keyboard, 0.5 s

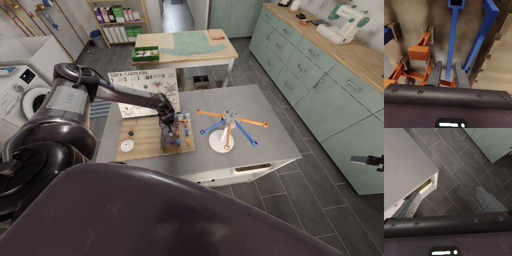R 571 385 108, 40 83 39, 86 -20 -47, 110. L -138 703 454, -4 97 24, -99 0 -15, 24. Base. Head 22 57. Camera 1609, 0 84 54, 100 0 0

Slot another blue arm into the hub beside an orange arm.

L> f1 x24
